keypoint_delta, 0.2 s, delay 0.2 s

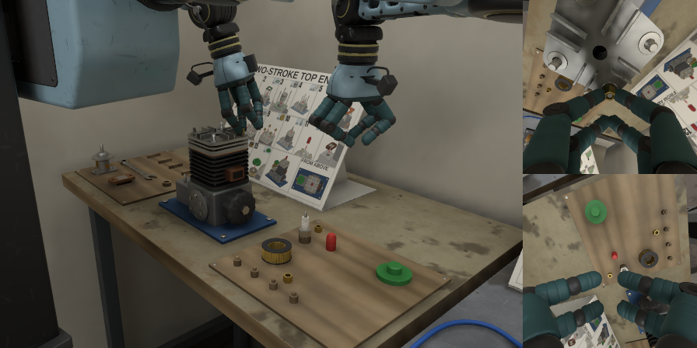R 144 217 722, 0 100 1, -93 0 -38, 14, tips 19 -15 109, 19 15 109, -19 15 109, -19 -15 109. L -24 216 875, 29 95 -9, 28 0 96, 7, tips 19 11 130, 19 -12 131, -19 -6 130, -19 4 131. Base. Camera 412, 0 34 94, 100 0 0

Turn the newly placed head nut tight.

R500500500504500502495500499t500500500i500500500m500500500r500500500 L511500513467499434445499472t500488494i500521490m500518490r500482489 B500500500
